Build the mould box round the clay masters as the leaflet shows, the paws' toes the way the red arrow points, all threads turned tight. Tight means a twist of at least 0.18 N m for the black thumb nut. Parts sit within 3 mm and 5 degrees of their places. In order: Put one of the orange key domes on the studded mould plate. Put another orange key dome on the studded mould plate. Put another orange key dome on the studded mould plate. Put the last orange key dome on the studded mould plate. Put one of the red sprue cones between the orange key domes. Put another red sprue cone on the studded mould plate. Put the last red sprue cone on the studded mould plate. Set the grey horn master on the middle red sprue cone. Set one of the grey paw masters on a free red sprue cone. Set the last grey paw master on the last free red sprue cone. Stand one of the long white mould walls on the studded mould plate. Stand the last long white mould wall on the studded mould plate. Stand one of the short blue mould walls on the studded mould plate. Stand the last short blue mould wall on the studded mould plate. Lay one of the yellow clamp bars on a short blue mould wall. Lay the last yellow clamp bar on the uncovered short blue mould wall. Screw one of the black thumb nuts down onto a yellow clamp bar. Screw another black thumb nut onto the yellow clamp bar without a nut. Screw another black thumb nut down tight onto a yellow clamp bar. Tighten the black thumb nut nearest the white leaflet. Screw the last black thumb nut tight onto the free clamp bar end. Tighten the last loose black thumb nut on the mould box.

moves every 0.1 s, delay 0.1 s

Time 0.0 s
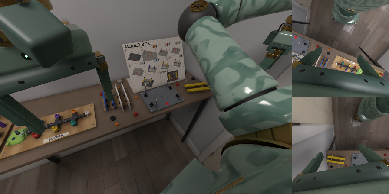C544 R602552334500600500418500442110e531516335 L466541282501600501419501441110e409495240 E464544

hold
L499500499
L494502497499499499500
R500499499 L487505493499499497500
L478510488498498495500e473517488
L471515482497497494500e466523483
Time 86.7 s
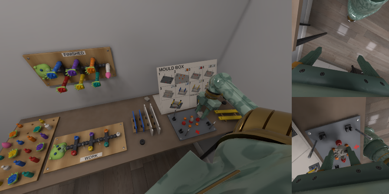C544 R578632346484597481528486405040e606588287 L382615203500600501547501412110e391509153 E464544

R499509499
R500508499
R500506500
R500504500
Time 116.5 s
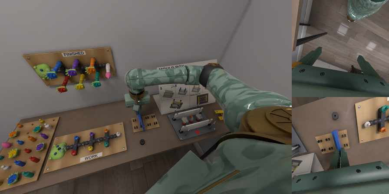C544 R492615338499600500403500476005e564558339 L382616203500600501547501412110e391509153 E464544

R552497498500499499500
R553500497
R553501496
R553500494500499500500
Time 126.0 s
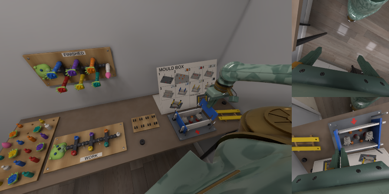C544 R587614347500600500404500473005e621532290 L382615203500600501547501412110e391509153 E464544

hold
hold
R499504499500500499500
R498510498
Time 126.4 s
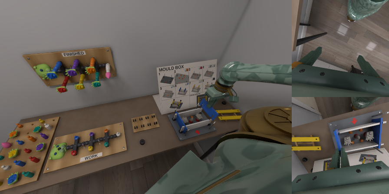C544 R587614347500600500404500473005e621532290 L382615203500600501547501412110e391509153 E464544

R498515498
R500518499
R500520500
R500521500
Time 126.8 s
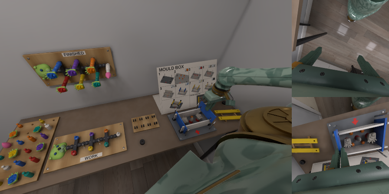C544 R586620347501600500404501473005e621533292 L382616203500600501547501412110e391509153 E464544

R500520499
R500517500
R500514500
R500510499
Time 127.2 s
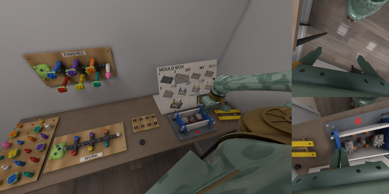C544 R586630347501600500404501473005e619535297 L382616203500600501547501412110e391509153 E464544

R501505499
hold
hold
hold
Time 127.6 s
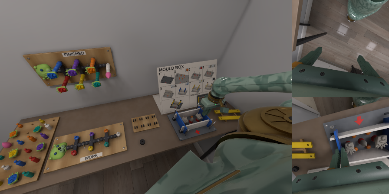C544 R587631347501600500404501473005e619535298 L382616203500600501547501412110e391509153 E464544

R501500500
hold
hold
R500500500
R500500500500500500511
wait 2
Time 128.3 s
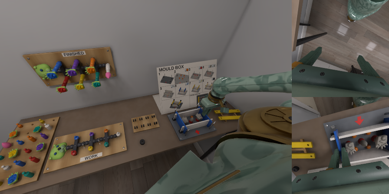C544 R587631347501600500404501473016e619535297 L382616203500600501547501412110e391509153 E464544

hold
R501496500500499500500
R503488501500497500500
R509481503500492500500
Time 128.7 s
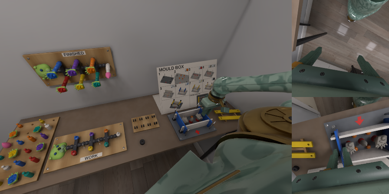C544 R587629347501600500404501471016e619535296 L382615203500600501547501412110e391509153 E464544

R522481507500481500500
R534486512500470500500
R541495515500462500500e503503493
R545503516500457500520e502509497
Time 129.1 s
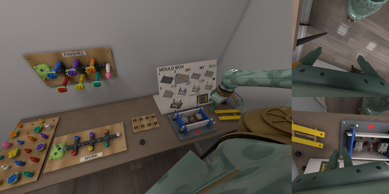C544 R598623351500600500419500442016e621533293 L382616203500600501547501412110e391509153 E464544

R545509515500455500500e500511502
R544513514500455499500e498512507
R541518514500458499500e495513513
R535521512501464500500e494513516
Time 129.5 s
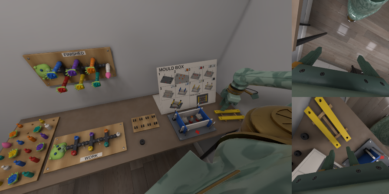C544 R617628357500600499471499404036e621538293 L382616203500600501547501412110e391509153 E464544

R526521509501473500500
R516517506501483499500
R507509502
R501502500500498499500
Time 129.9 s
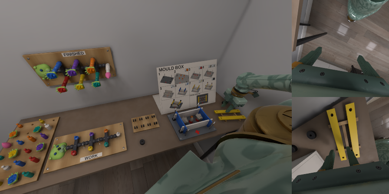C544 R626636360499600500506500400036e618542300 L382615203500600501547501412110e390509153 E464544

hold
hold
R500507500
R499514499500501500500
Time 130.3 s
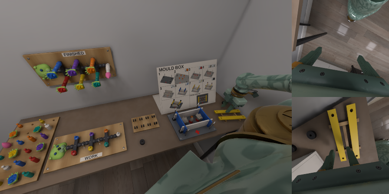C544 R626637360500600500506500400036e617542301 L382616203500600501547501412110e391509153 E464544

R499515499
R500513500
R500508500
hold
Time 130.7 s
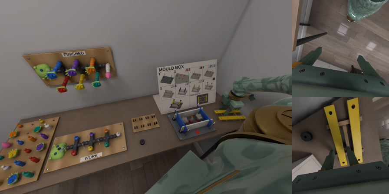C544 R626643360500600500505500400036e615544304 L382616203500600501547501412110e391509153 E464544

hold
R500499500500500499464
hold
hold
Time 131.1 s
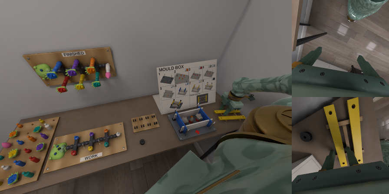C544 R626643360501600500505500400022e615544304 L382616203500600501547501412110e391509153 E464544

hold
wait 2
R497487498500502501500
R492475495500506501500
R481468489500511500500
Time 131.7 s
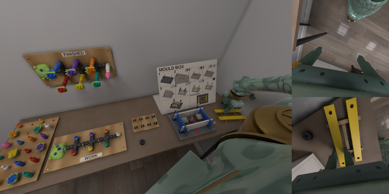C545 R625639360500600500503500400021e616543303 L382615203500600501547501412110e391509153 E464544

R469466484500516500500
R462468481500521500500e511487472
R458472480500523501500e507488480
R455476481500524501500e504487486
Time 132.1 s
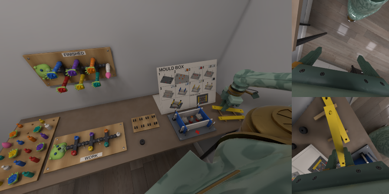C544 R612626353501600501477501403021e621537291 L382616204500600501547501412110e391510153 E464544

R453480482499525501500
R450483485499526501500
R448486488499527501500
R447489490499527501500
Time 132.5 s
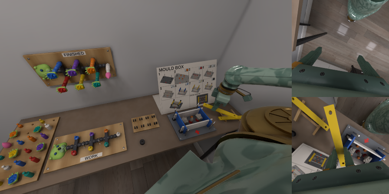C544 R591617347501600501443501418021e622532288 L382616204499600501547501412110e390510153 E464544

R446492493499526501500e492505522
R445495495500525501500e490510526
R446499496500524501500e487512530
R447505496499523501500
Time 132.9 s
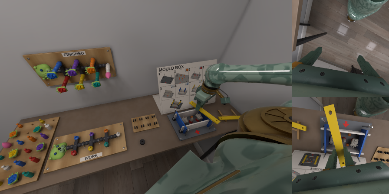C544 R568614344501600501416501446021e619533297 L382616203500600501547501412110e390509153 E464544

R450510497499520501500
R461515498500516501500
R474516498500511501500
R487510499500506500500
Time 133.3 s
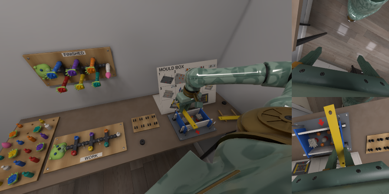C544 R549619343500600500405500470021e611540311 L382616203500600501547501412110e391509153 E464544

hold
hold
hold
hold
R501505501
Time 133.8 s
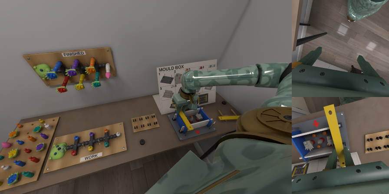C544 R547621343501600500404501473021e608542314 L382615203500600501547501412110e391509153 E464544

R501510502500499500500
R501514501
R501516500
R500514500
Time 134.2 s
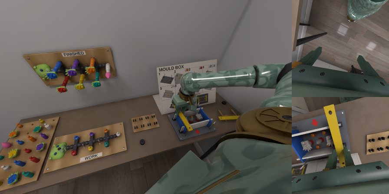C544 R547625344501600500404501472021e608543315 L382616203500600501547501412110e391509153 E464544

R500511500
hold
R501502499
hold
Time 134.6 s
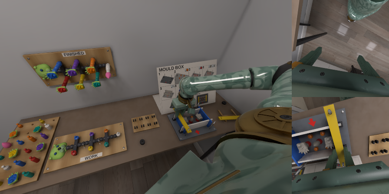C544 R547629344501600500404501473021e607545316 L382616204500600501547501412110e391509153 E464544

hold
R500500500
hold
hold
hold
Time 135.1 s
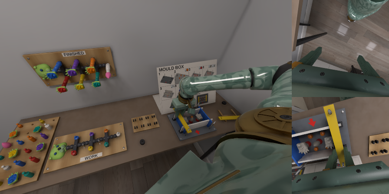C544 R547629344501600500404501473021e607545316 L382616203500600501547501412110e391509153 E464544

hold
hold
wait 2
R500500500500500500510
R500500500500500500509
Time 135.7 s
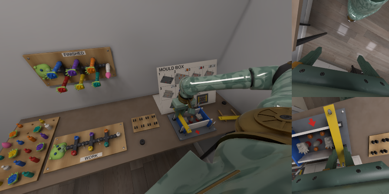C544 R547629344501600500404501473021e607545316 L382616203500600501547501412110e391509153 E464544

hold
hold
R501497500
R504488500500498500500
R511480500500495500500
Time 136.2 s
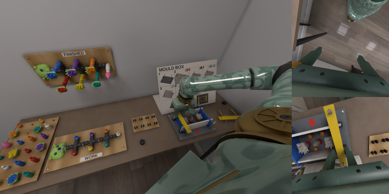C544 R547628344501600500404500472030e608544315 L382616203500600501547501412110e391509153 E464544

R526480502500489500500
R542484503500484500500
R551490504500480500500
R554496504500477500506
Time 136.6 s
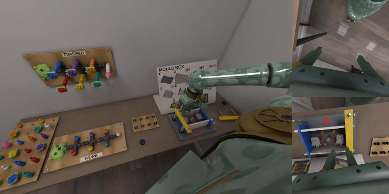C544 R561620345500600500411500455030e615535304 L382616203500600501547501412110e391509153 E464544

R554500505500475500500e514487471
R554501505500474500500e510492476
R554503504500473500500e509494478
R555504504500473499500e507498482
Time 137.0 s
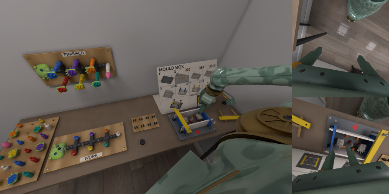C544 R584620347500600499433499425036e620530293 L382615203500600501547501412110e391509153 E464544

R554506504501473499500
R553508504501473499500
R553510503500474499500
R553513502500475499500
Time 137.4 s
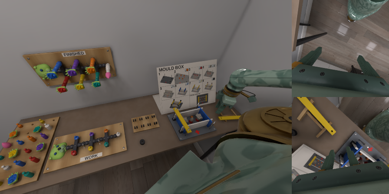C544 R605623348500600500463500407036e622531288 L382616203500600501547501412110e391509153 E464544

R550519502501477500500e501513501
R545523502501480500500e500516503
R535523501500484499500e499517506
R524519500500489499500e498513508
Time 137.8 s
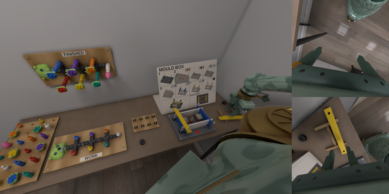C544 R626631348499600500496500400036e622536288 L382615203500600501547501412110e391509153 E464544

R511510500500494499500e498505505
R503502500
hold
hold
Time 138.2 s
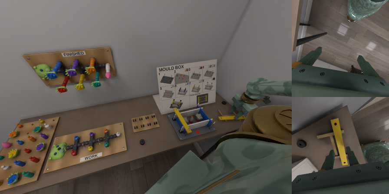C544 R633636348500600500507500400036e622539291 L382616203500600501547501412110e391509153 E464544

R498507499501501500500
R497515498501502500500
R497516499
R499513499
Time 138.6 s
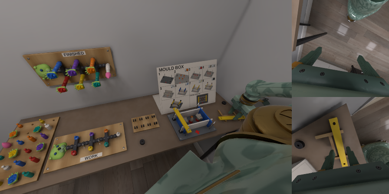C544 R632639348500600500505500400036e621540292 L382616203500600501547501412110e391509153 E464544

R500508499
R500502500
hold
R500499500500500500464
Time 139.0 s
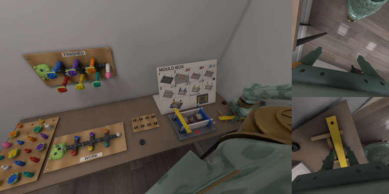C544 R632643348500600500505500400036e620541294 L382616203500600501547501412110e391509153 E464544

R500500500
hold
hold
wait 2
R497488500500503500500
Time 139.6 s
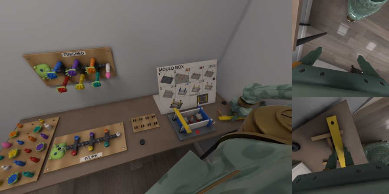C544 R632643348500600500505500400021e620541294 L382616203500600501547501412110e391509153 E464544

R492476500500509500500
R480469499500519500500
R467468500499529500500
R459470500499537501500
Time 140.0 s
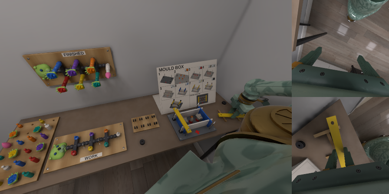C544 R627634348500600501490501401021e622537290 L382616203499600501547501412110e390509153 E464544

R456472500500541501500e500485495
R454474500500542501500
R453477500499542501500
R451486500499540501500
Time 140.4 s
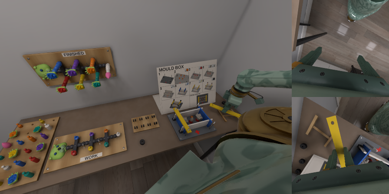C544 R607621348501600500431501428021e621528289 L382616204499600501547501412110e390510153 E464544

R451494501500537501500
R460503501500528501500
R472510501500519501500
R486508500500510501500
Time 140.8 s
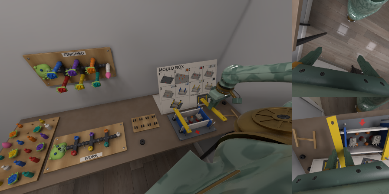C544 R589619349501600500405501468021e619528296 L382616203500600501547501412110e391509153 E464544

R495502500
hold
hold
R501505500499500499500
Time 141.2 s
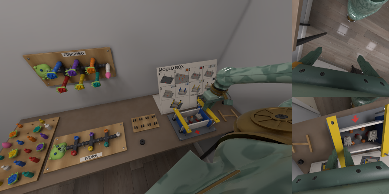C544 R586621349500600500404500473021e618528296 L382616204500600501547501412110e390509153 E464544

R501511500499501498500
R500514500
R500514499
R500513499
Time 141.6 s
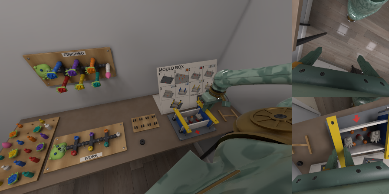C544 R586625349502600499403501474021e617530299 L382616203500600501547501412110e391509153 E464544

R500510500
R500505500
hold
hold
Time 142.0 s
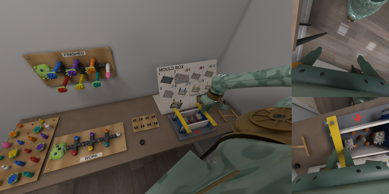C544 R586629349502600499403501474021e617531301 L382616204500600501547501412110e391509153 E464544

R501502500500500500510
R501502500500500500509
R499498500e502503497
R496487498500496500500
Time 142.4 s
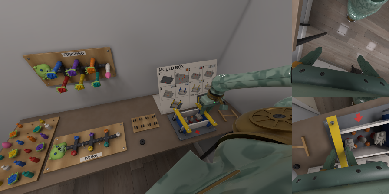C544 R586629349502600499403501474030e617531301 L382616203500600501547501412110e390509153 E464544

R491478496500491500500
R476477492500481500500
R460481487499471500500
R451487484499463501500
